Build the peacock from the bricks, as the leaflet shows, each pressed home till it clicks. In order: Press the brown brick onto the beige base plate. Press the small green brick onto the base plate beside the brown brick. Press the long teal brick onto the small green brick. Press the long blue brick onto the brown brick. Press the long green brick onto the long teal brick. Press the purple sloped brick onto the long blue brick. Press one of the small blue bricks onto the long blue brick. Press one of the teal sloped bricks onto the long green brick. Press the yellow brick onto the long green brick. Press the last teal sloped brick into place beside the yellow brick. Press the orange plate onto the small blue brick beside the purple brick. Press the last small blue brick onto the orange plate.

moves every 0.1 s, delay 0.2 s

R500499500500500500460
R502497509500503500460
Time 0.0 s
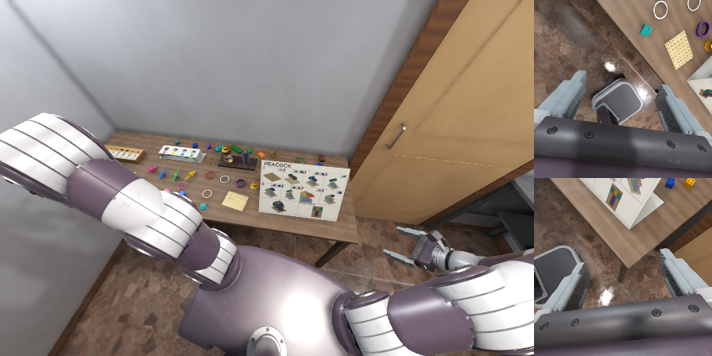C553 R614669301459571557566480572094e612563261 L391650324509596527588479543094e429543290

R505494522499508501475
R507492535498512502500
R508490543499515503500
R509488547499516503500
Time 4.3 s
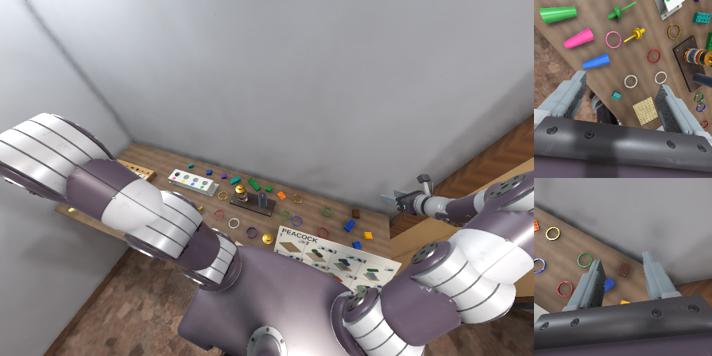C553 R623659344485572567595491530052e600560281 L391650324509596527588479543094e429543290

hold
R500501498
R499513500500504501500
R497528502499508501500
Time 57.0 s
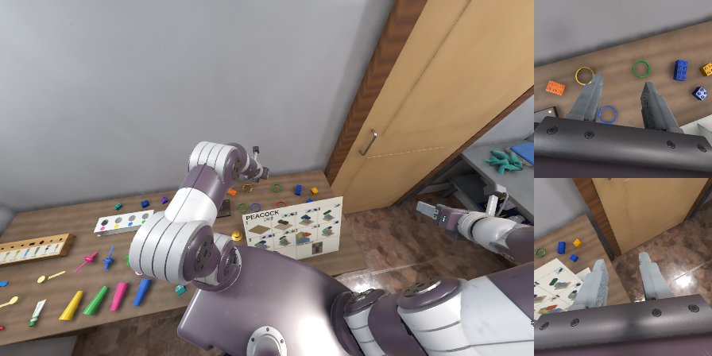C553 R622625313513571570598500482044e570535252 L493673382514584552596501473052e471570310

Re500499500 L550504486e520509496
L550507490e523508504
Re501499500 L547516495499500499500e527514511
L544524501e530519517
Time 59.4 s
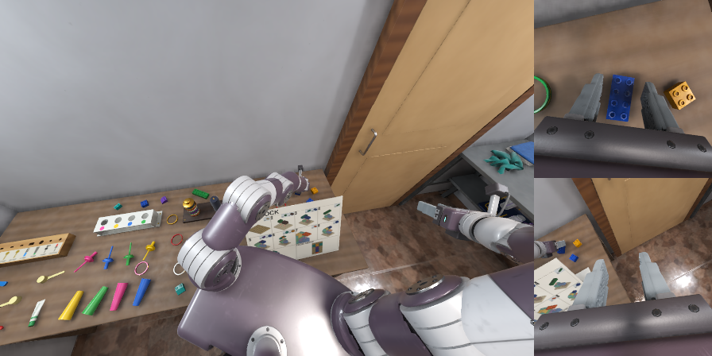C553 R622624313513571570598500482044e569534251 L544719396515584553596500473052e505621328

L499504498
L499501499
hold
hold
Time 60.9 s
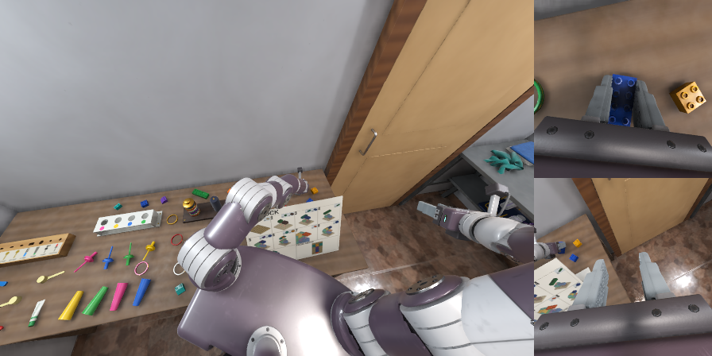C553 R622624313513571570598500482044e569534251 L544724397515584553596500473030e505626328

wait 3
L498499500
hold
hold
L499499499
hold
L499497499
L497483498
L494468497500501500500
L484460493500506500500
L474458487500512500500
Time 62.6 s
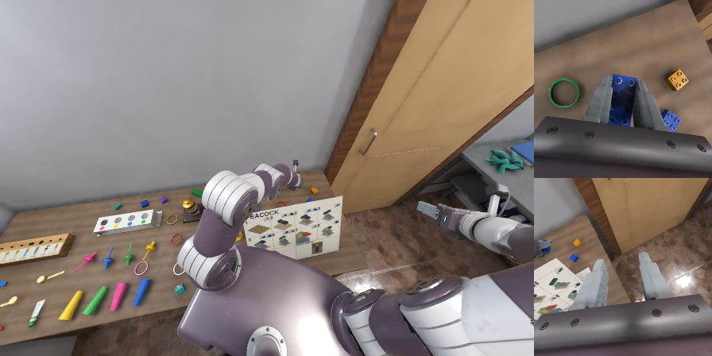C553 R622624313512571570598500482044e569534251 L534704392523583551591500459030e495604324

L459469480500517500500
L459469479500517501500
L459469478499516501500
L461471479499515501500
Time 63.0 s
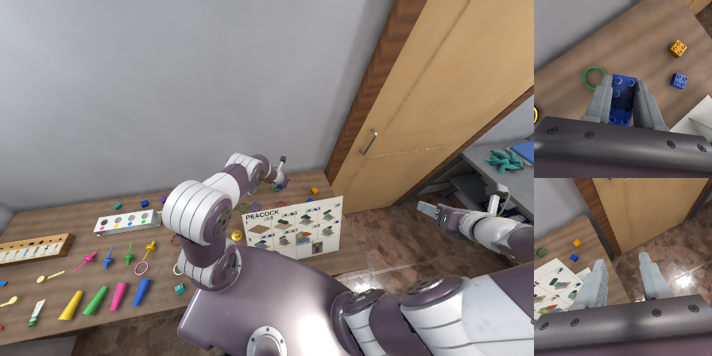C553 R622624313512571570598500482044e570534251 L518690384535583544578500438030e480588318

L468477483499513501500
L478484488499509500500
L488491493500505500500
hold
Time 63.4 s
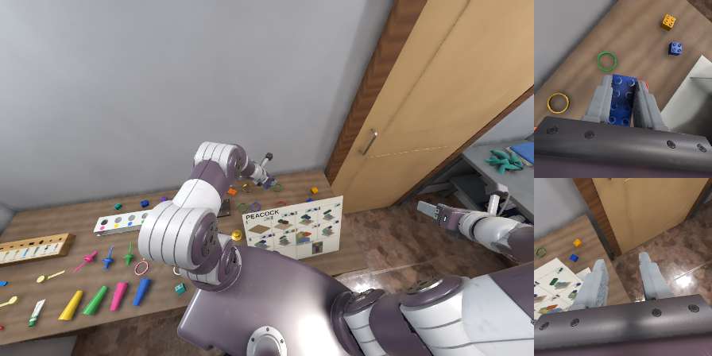C553 R622624313513571570598500482044e570534252 L502678376543583535563500422030e470574315

hold
hold
hold
hold
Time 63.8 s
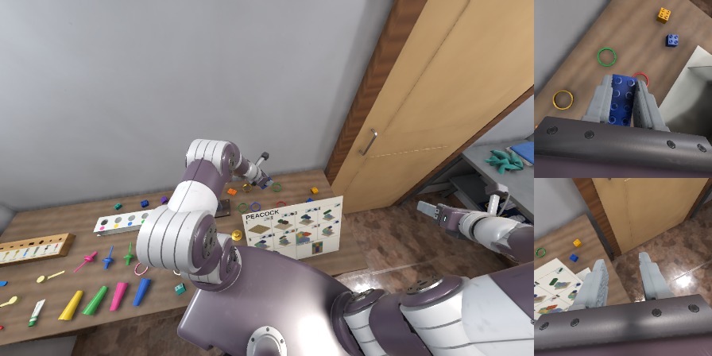C553 R622624313513571570598500482044e570534252 L500676374544583533559500420030e468572314

B495504500
B487510500
B477517500
B469524500
B461530500
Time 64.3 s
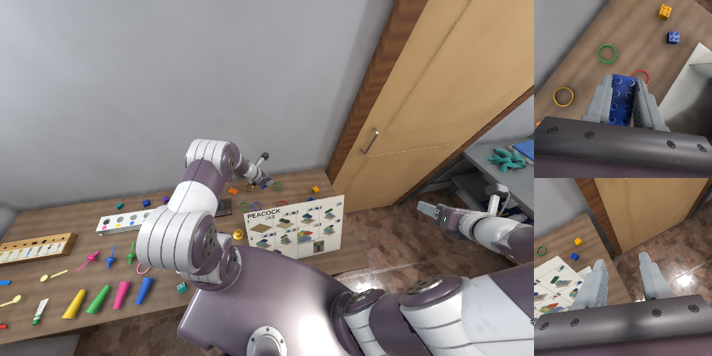C553 R621624312512571570598500482044e569534251 L499676373544584533559500420030e467572313

B456534500
B451537500
B449539500
B448540499
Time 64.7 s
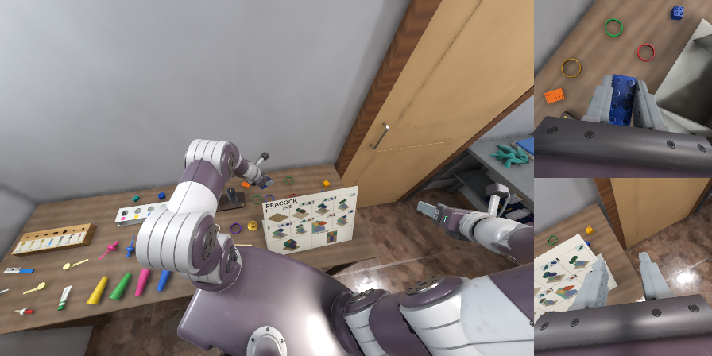C553 R622624312513570570598500482044e572534253 L499676374544583533560500420030e470572315

B450539499
B453536500
B458533500
B464528500
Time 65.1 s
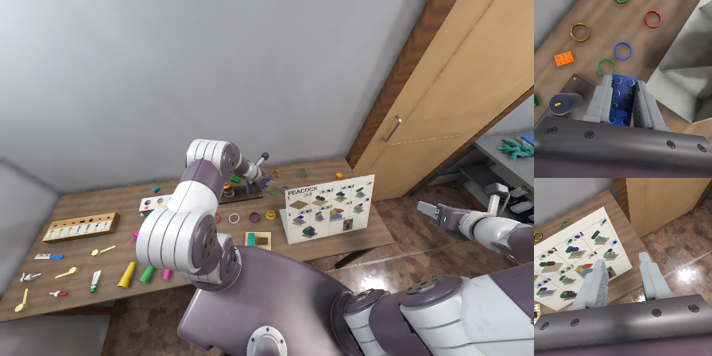C553 R622624313513570570598500482044e573534254 L500676374544583533559500420030e471572316

B471522500
B480515500
B489508500
hold
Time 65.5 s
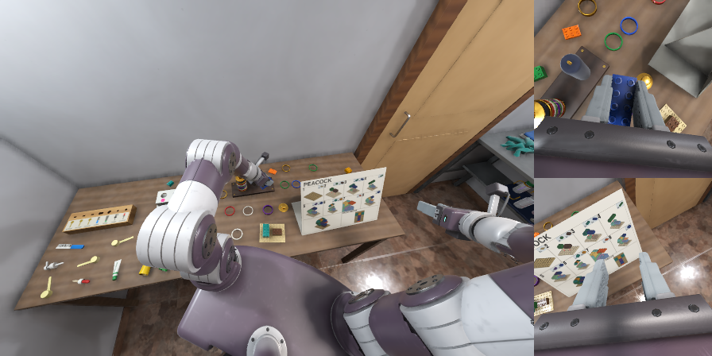C553 R622623313513570570598499482044e572534253 L500676374545583533559500420030e470572315

hold
hold
hold
hold
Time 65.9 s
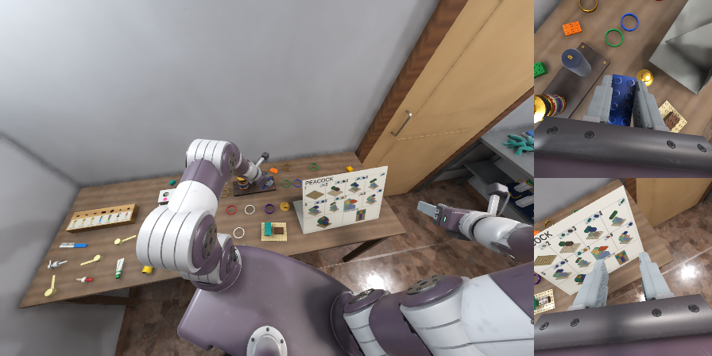C553 R622624313513571570598500482044e569534251 L499676374544583533559500420030e467572314

hold
hold
hold
hold
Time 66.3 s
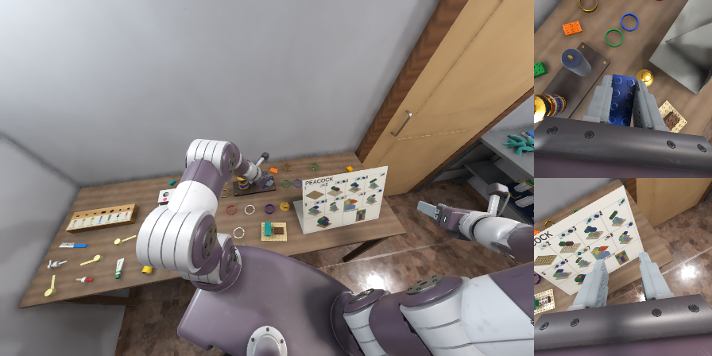C553 R622624313513571570598500482044e570534252 L500676374544583533559500420030e468572314

L503508488500505500500
L505517475500510500500e501508499
L507523467500513500500e502510502
L509526462500516500500e503511506
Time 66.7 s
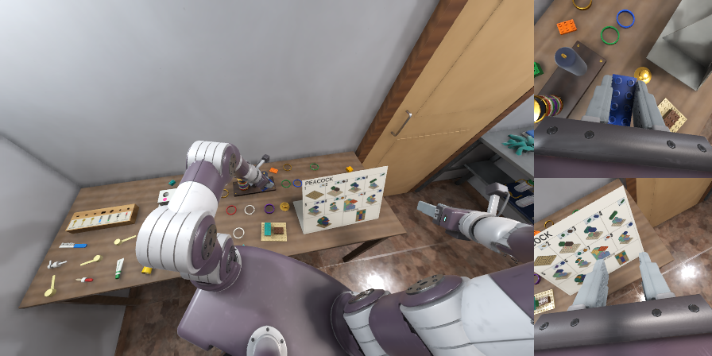C553 R622624313513571570598500482044e570534251 L500679371546584531555500417030e468573313

L510528460500517500500e504513508
L509529459500517500500e506514510
L509529460500516500500e507516512
L509528460500516500500e508516512
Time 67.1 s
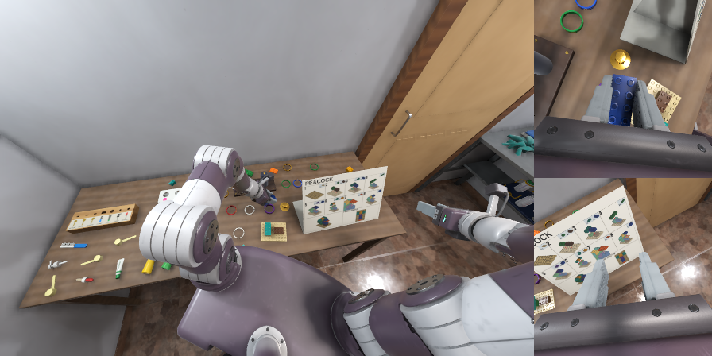C553 R622624313513571570598500482044e570534252 L504691354551584519534500406030e469578315

L509528460500517500500e510519511
L508527462500516500500e511520511
L506521469500513500500e510517509
L504514479500509500500e507511505
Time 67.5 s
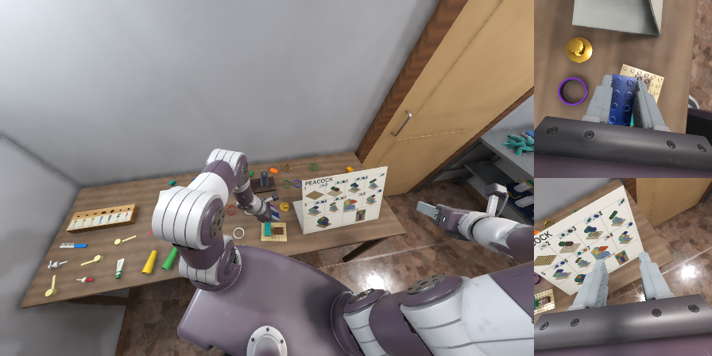C553 R622624313513571570598500482044e570534252 L509703337554584506510500401030e473585320

L501507488
hold
hold
hold
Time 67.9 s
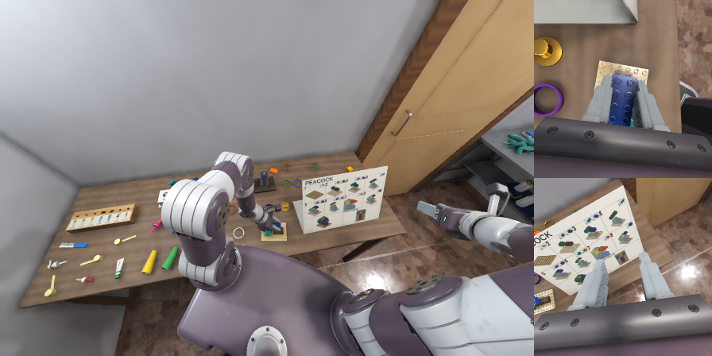C553 R622624313513571570598500482044e570534251 L510708329555584500499500400030e476591322

L508503499500501500500
L516507498500502500500
L512509499
L503511499
L498510500
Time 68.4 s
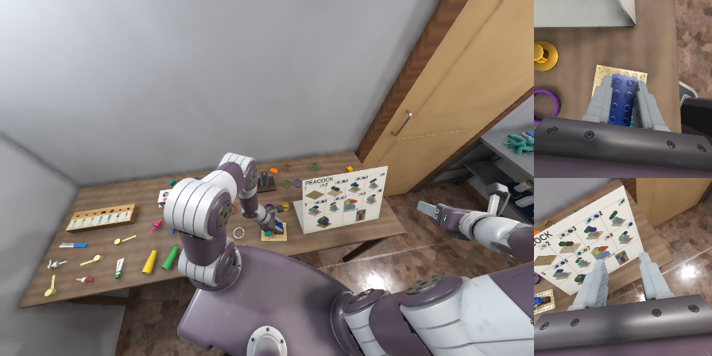C553 R622624313513571570598500482044e570534252 L514710329554584499498500400030e479592322

L497507500
L498505500e502504506
L499503500e503502506
Le501501503
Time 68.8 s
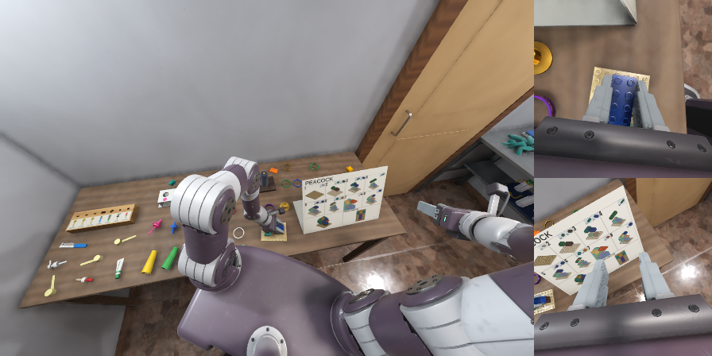C553 R622624313513571570598500482044e570534252 L514714329555584499498500400030e479597323

hold
hold
L499500499
L499501499500499500500
L499502499
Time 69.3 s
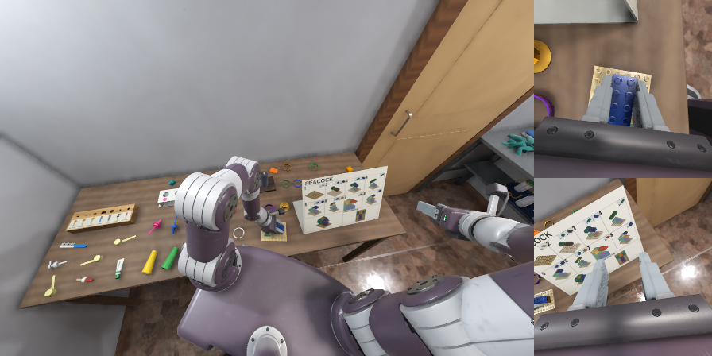C553 R622624313513571570598500482044e570534252 L514715329554584499498500400030e480598325

L499502499
L500504499
L500508499
L501510499
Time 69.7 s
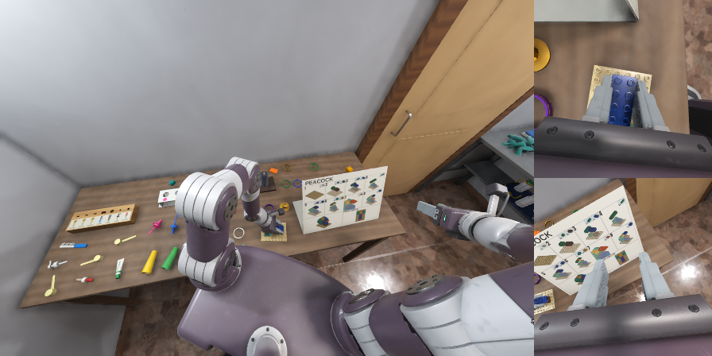C553 R622624313513571570598500482044e570534252 L514716329555584499499500400030e480598325

L502511499
L502512499
L502513499
hold
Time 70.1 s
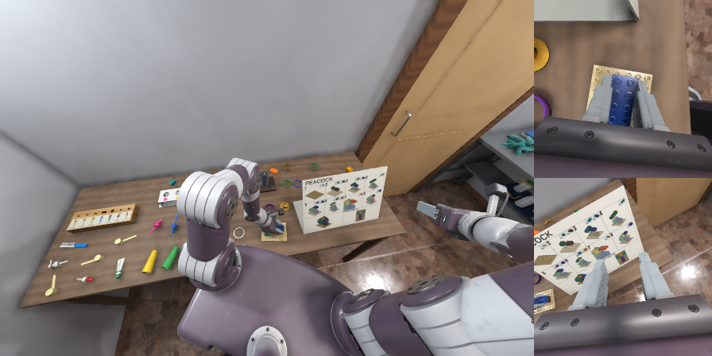C553 R622624313513570570598500482044e570534253 L514717330555583499499500400030e480600326

hold
L501509499
L500505499
L499502499
L499501499500500501513
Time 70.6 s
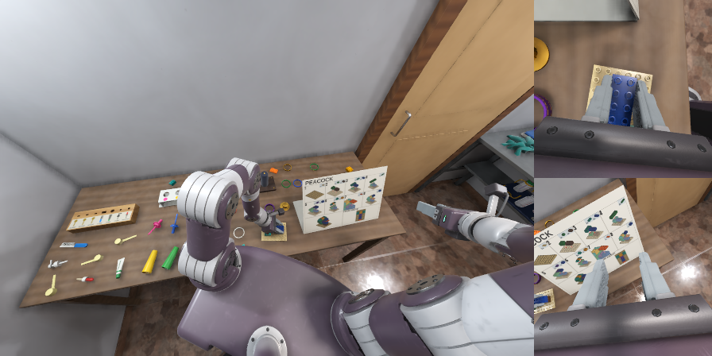C553 R622624313513570570598500482044e570534253 L514717330555583499499500400030e480600326

hold
hold
L499500499
L499497500
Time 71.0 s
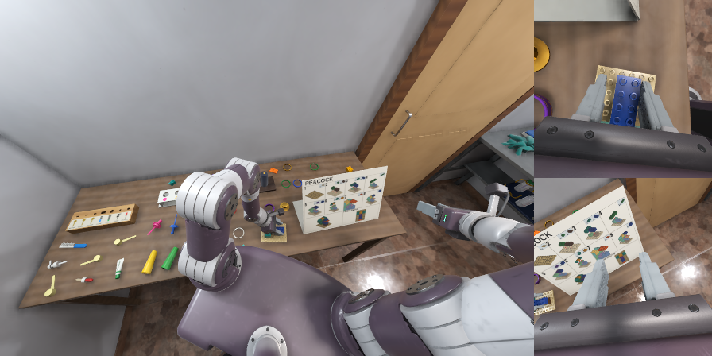C553 R622624313513571570598500482044e570534252 L514717329555584499499500400043e480599325

L499488499
L499477499
L496468502500499500500
L492463505500496499500
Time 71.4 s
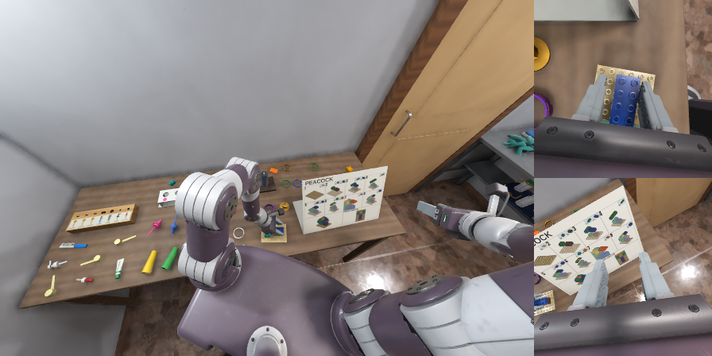C553 R622624313513571570598500482044e570534251 L514715329554584499499500400043e480597324

L483459512501491498500
L475456519501487497500
L470456522502485497500
L468457523502484497500
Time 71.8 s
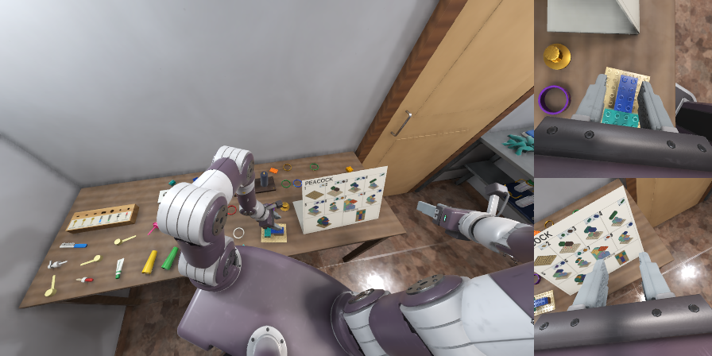C553 R622624313513571570598500482044e570534252 L510700332555583504506501400043e475583321

L468457524501484497500
L468457524501484497500
L468457524501484497500
L467457524501484497500
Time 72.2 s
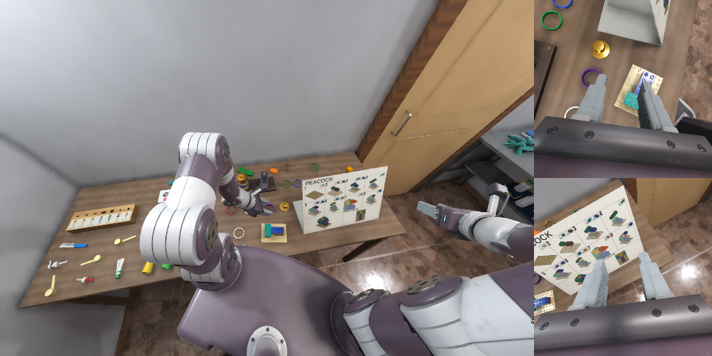C553 R622624313513571570598500482044e570534252 L497681342556580519529503404043e464567315

L467458524502484497500
Re500501500 L467457524502484497500e490471485
Re500502500 L467457524502484497500e492472485
L466457524501484497500
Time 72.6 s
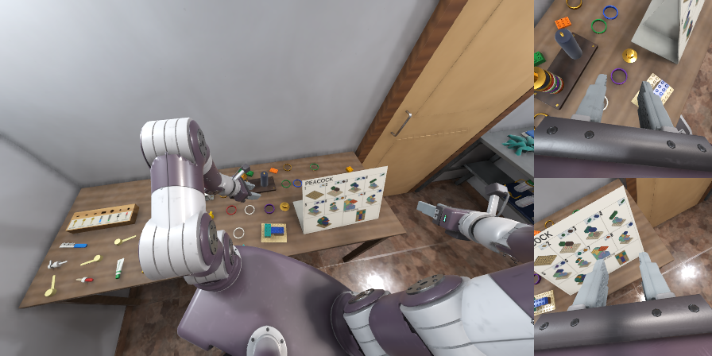C553 R622624313513571570598500482044e570534252 L484663353554577534551503414043e457554307

L467457524501484497500
L467457524502483497500
L466457523502483497500
L467458522502485498500
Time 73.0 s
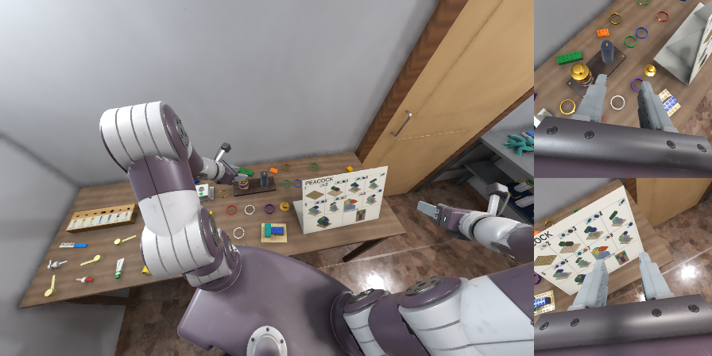C553 R622624313513571570598500482044e570534252 L470644363547574548570502429043e454543299

L474466518502488498500
L482477512501491499500
L491488506
L497496502
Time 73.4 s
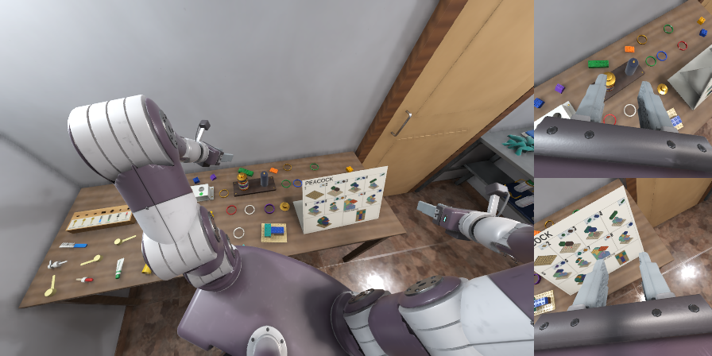C553 R622624313513571570598500482044e570534252 L457627373538571559584500446043e455538293

hold
hold
hold
hold
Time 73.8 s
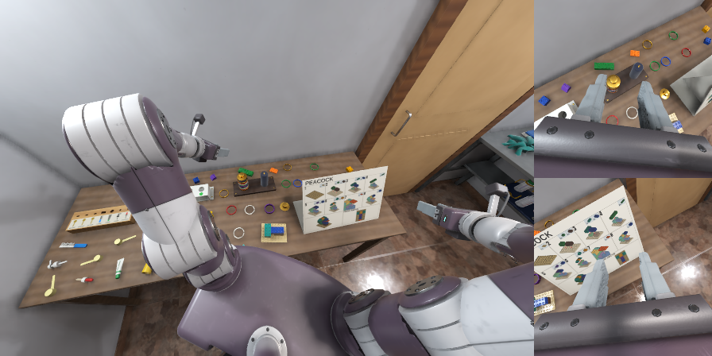C553 R622624313513571570598500482044e570534252 L454624375536571561586500449043e455537292

hold
L501500499
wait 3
B501501503
B504502511
L499500500500499499500 B509505522
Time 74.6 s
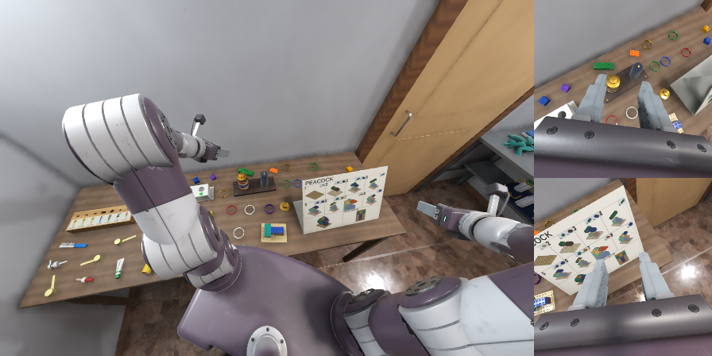C553 R622624313513571570598500482044e570534252 L455624374536571561586500449043e455537292

B513508533
L499501503500500500500 B517511544
B521513554
B524515562
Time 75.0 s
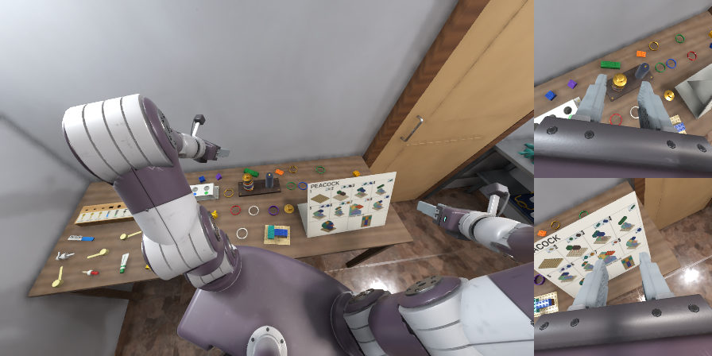C553 R622624313513570570598500482044e569534253 L454624375535571561587500450043e455537293

B526517568
B527518573
B529519577
B529519578
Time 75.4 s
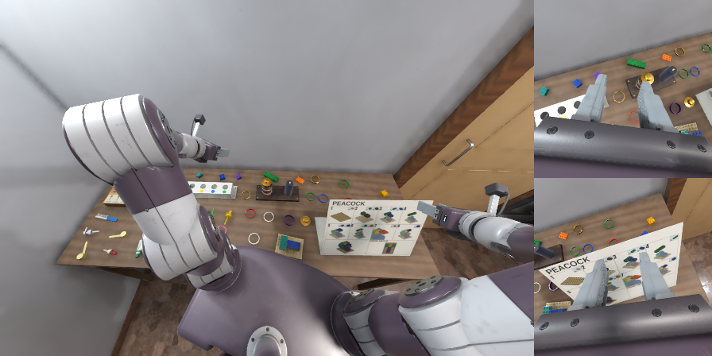C553 R622624313513571570598500482044e569534252 L454624375535571561586500450043e455537292

B529519577
B528519575
B527518572
B525517566
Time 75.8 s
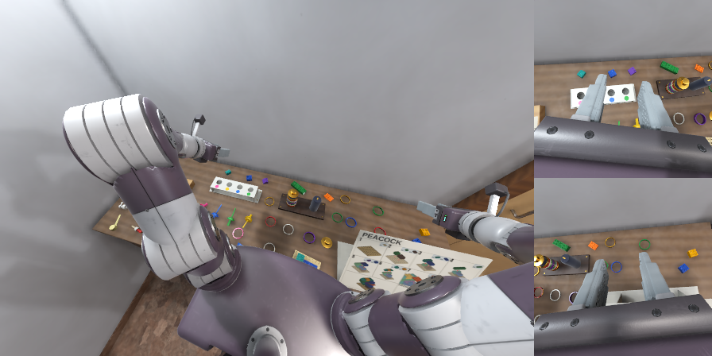C553 R622624313513571570598500482044e569534251 L454625374536571561586500450043e455537291

B522514558
B519512549
B515509539
B511506528
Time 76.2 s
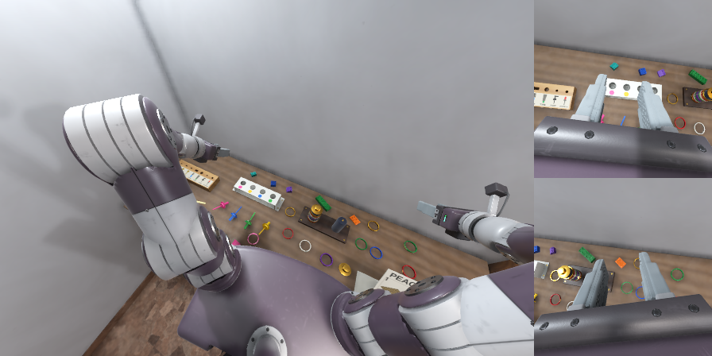C553 R622624313513571569598500482044e570534251 L454625374536571561586500450043e455537291

B506504517
hold
hold
hold
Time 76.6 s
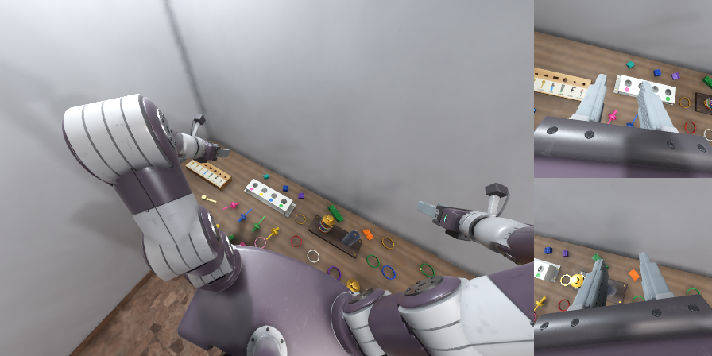C553 R622624312513571570598500482044e570534251 L454625374536571561586500450043e455537291

hold
hold
hold
hold
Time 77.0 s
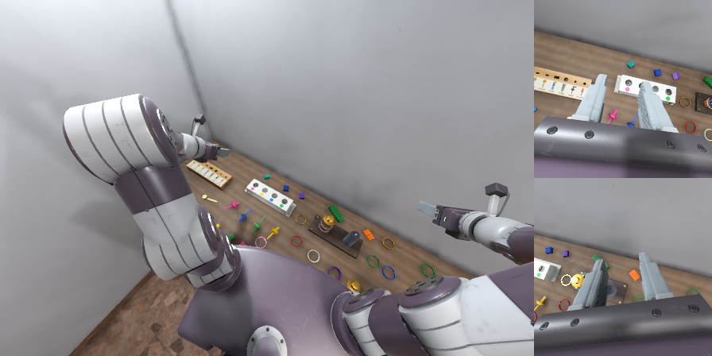C553 R622624313513571570598500482044e570534252 L455624375536571561586500450043e455537292

hold
R495514505499497500509
R490530512498494500500
R486541518497492500500
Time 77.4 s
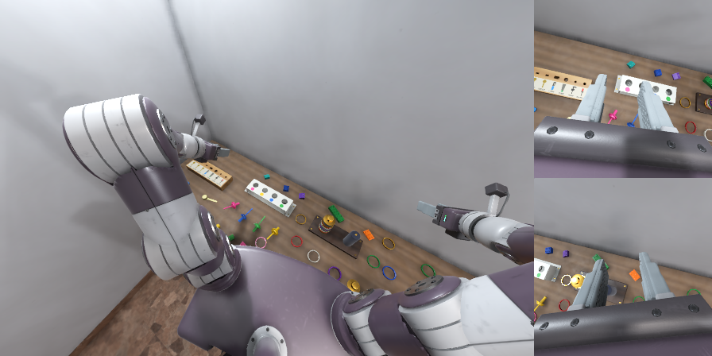C553 R622624313513571570598500482044e570534252 L455624374535571561586500450043e455537292

R484546521497491499500
R483549521497491499500
R482549521497491499500
R482549520497490499500
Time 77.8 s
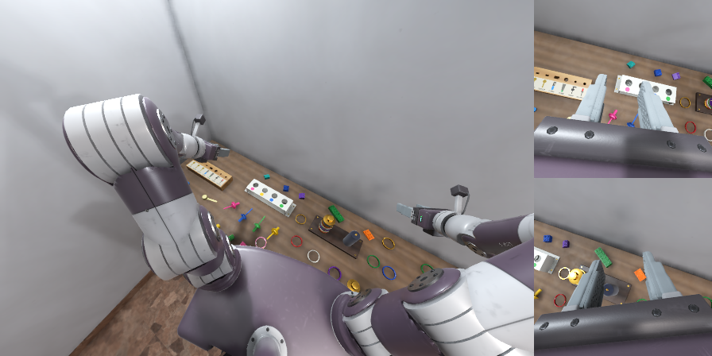C553 R616640320505573568600499494053e580540261 L454624374535571561586500450043e455537292

R483549520497490499500
R483549520497491499500
R483549520497491499500
R482549520497490500500
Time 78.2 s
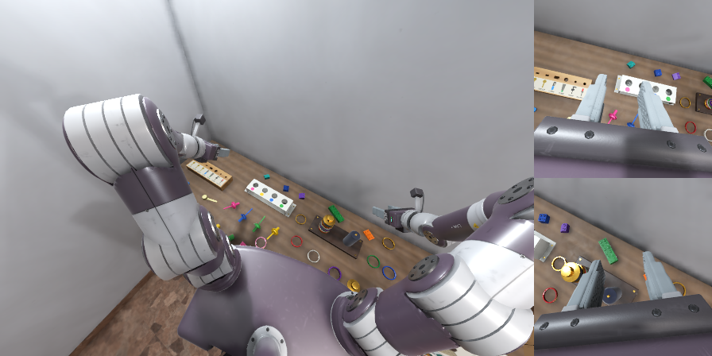C553 R609662330496577564600498508053e591554275 L454624374535571561586500450043e455537292

R483548520497490500500
R483548520497490499500
R483549520497491499500
R483549520497491499500
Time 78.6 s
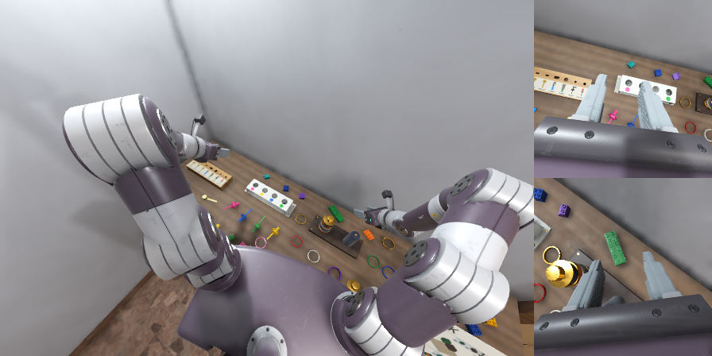C553 R602684339487580558597499523053e595571290 L454625374535571561586500450043e455537292

R483546519497491499500
R486537515498493499500
R492525511499495499500
R496512505
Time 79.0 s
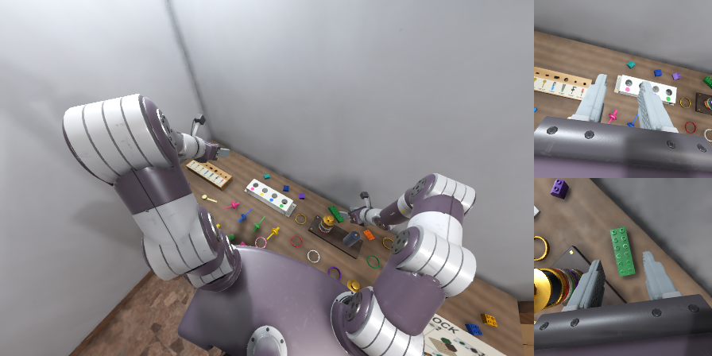C553 R594706347480583551593500537053e595591302 L454624374535571561586500450043e455537291

R499503501
hold
hold
hold
